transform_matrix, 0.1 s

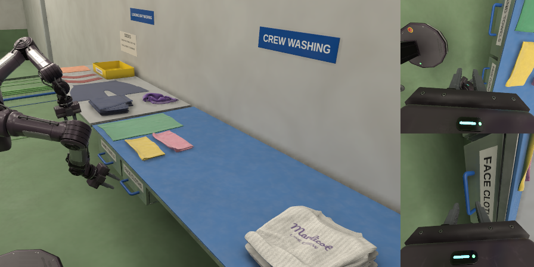R 526 -149 747, 76 -1 -65, 65 -2 76, 38. L 416 52 991, 14 -1 -99, 99 -7 14, 25. Base. Camera 39 -1562 1629, 53 75 -39, 82 -57 2
right matrix: 0.022 0.647 0.762 0.526 1.000 -0.022 -0.011 -0.149 0.009 0.762 -0.648 0.747; gripper: 0.038
left matrix: 0.074 0.987 0.139 0.416 0.997 -0.073 -0.013 0.052 -0.003 0.140 -0.990 0.991; gripper: 0.025
base: 0.000 0.000 0.000

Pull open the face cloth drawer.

right matrix: 0.013 0.590 0.807 0.542 1.000 -0.017 -0.004 -0.148 0.011 0.807 -0.591 0.732
left matrix: 0.074 0.987 0.139 0.416 0.997 -0.073 -0.014 0.053 -0.003 0.140 -0.990 0.991
